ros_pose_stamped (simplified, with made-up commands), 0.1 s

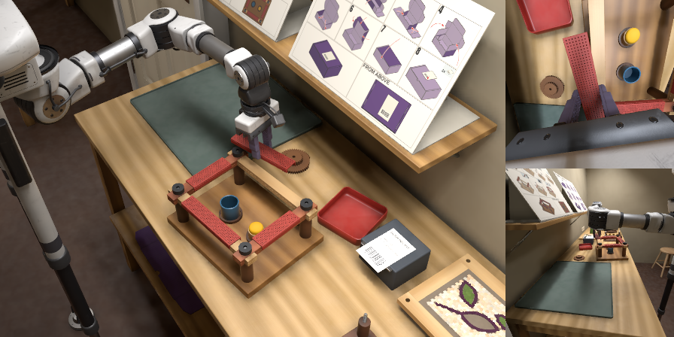R 644 -336 979, 3 -9 -100, -96 -28 0, 34. Base. Camera 49 -1279 2018, 37 61 -70, 83 -55 -4
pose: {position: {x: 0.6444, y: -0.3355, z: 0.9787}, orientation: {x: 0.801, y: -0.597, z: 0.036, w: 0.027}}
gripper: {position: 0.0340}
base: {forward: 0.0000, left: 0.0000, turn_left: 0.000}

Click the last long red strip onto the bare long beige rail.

pose: {position: {x: 0.6346, y: -0.3763, z: 0.9667}, orientation: {x: 0.754, y: -0.655, z: 0.034, w: 0.030}}
gripper: {position: 0.0245}
base: {forward: -0.0002, left: 0.0000, turn_left: 0.000}
